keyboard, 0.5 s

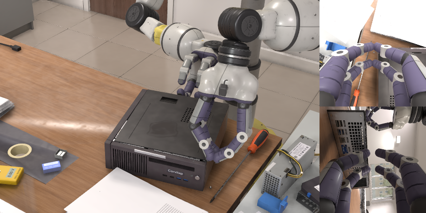R 119 822 1367, -32 -11 -94, 4 -99 11, 13, tips 29 -19 234, 29 20 234, -29 20 234, -29 -20 235. L 169 808 1014, -13 92 -38, -95 0 32, 0, tips 29 12 231, 29 -7 231, -29 -11 231, -29 8 231. Camera 930, 1 55 84, 100 -2 0

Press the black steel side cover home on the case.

R> x1 L> z2 thumb 0 14 6 index 0 -20 10 middle 0 -20 9 ring 0 20 10
